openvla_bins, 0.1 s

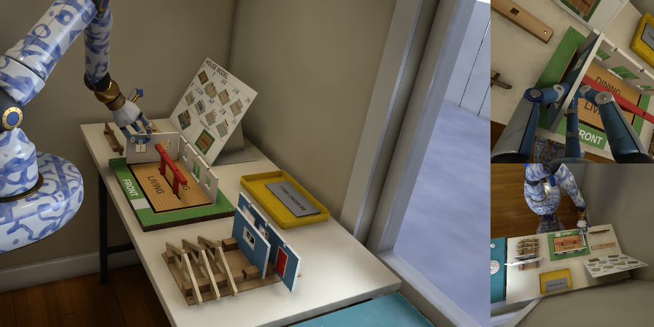R -323 -82 1535, 41 64 65, 49 44 -75, 2, tips 0 -13 146, 3 5 145, -7 5 144. Base. Camera 764, 13 -88 -46

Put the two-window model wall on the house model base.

128 128 128 128 128 128 26 128 128 128 128 128 128 128 128 128 128 128 128
